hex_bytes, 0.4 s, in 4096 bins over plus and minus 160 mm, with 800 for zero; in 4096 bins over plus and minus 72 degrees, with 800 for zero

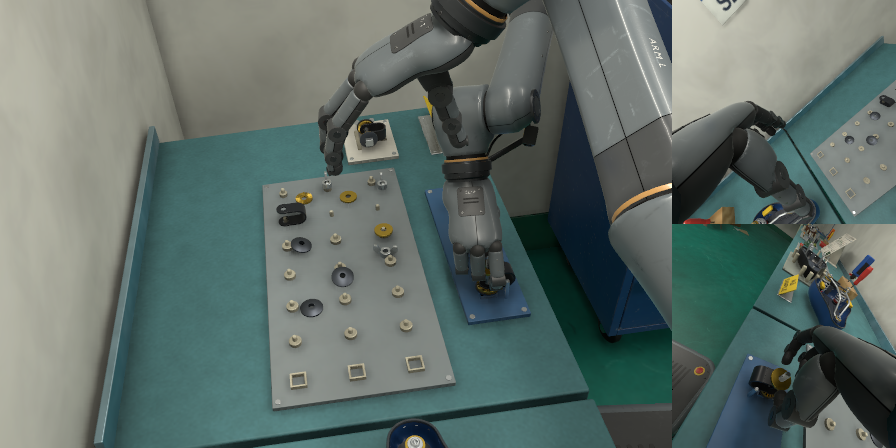R 151 704 675, 9 100 2, -8 2 -100, 22, tips 17 20 107, 26 73 109, 6 44 73, -13 40 65. L 26 385 550, 0 100 0, 100 0 -1, 96, tips 17 13 122, 29 -106 123, 6 -107 125, -18 -107 121. Camera 753, -6 66 75, 100 8 0

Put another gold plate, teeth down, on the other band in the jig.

778801710800800800C38800800800800800800800800800800800800800800800800800800000800800800800800800800800800800800800
